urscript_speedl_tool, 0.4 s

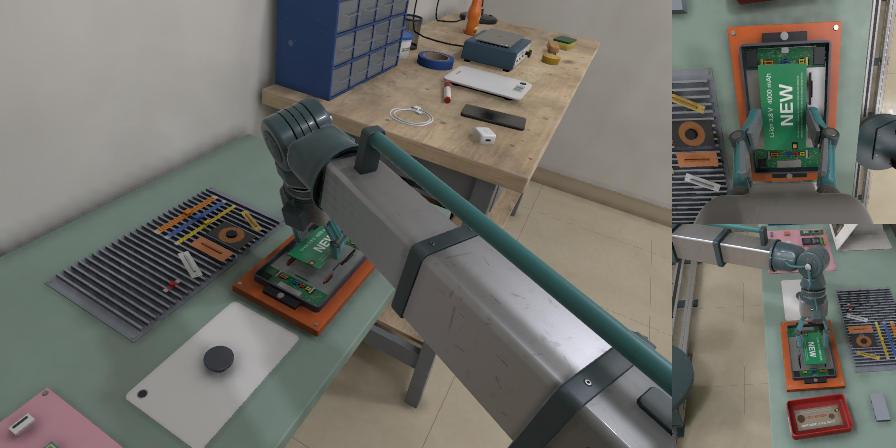R 20 457 581, 18 94 29, 86 0 -51, 57. Camera 509, 6 58 81, 99 -10 0

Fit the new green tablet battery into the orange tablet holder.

speedl(in_tool([-0.011, 0.003, 0.023, 0.00, 0.01, 0.00]), a=5)
rq_move(133)
